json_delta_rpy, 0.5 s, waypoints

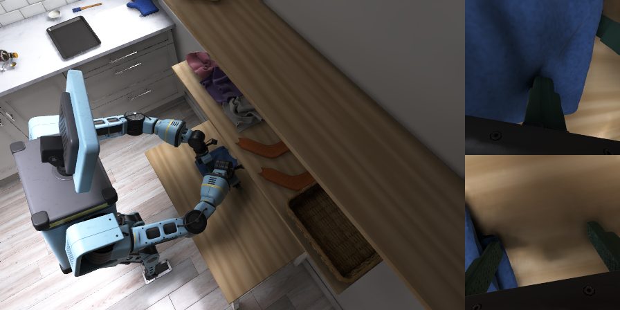R 636 -133 818, 27 -2 -96, 1 -100 3, 100. L 561 -15 826, 5 -44 -90, -2 -90 44, 0. Base. Camera 287 -699 2236, 26 43 -87, 85 -53 -1

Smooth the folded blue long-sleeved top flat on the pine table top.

{"right": {"position": {"x": 0.0, "y": 0.1, "z": -2.0}, "rotation": {"roll": -0.5, "pitch": -0.2, "yaw": -0.5}}, "left": {"position": {"x": -11.9, "y": -2.7, "z": -1.2}}, "base": {"forward": -0.2, "left": 0.0, "turn_left": 0.0}}
